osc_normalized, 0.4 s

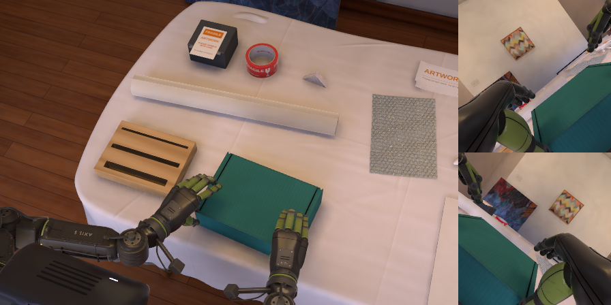R 463 -155 119, 62 11 -78, 77 14 63, 93, tips 15 -7 124, 21 101 126, 4 101 125, -13 101 122, -28 101 104. L 479 48 119, 59 -22 -78, -73 26 -63, 93, tips 15 7 124, 21 -102 126, 4 -101 126, -13 -102 122, -28 -99 105. Base. Camera -55 -309 1353, 47 24 -85, 36 -93 -7

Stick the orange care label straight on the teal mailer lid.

[-0.008, -0.016, 0.082, 0.000, 0.000, 0.000, -0.95, 0.000, 0.000, 0.000, 0.000, 0.000, 0.000, 0.000, 0.000, 0.000, 0.000, 0.000, 0.000, 0.000, 0.000, 0.000, -0.002, 0.020, 0.082, 0.000, 0.000, 0.000, -0.93, 0.000, 0.000, 0.000, 0.000, 0.000, 0.000, 0.000, 0.000, 0.000, 0.000, 0.000, 0.000, 0.000, 0.000, 0.000, 0.000, 0.000, 0.000]
